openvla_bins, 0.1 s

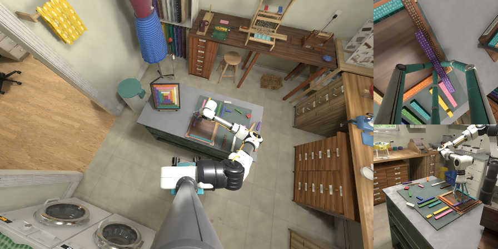R 106 -70 1201, -24 22 95, -18 -97 18, 20, tips 0 -15 199, 18 11 200, -13 5 198. Base. Camera 1165, 0 -36 -93

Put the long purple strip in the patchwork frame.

126 138 127 130 125 129 8 128 128 128 128 128 128 127 129 129 128 128 128
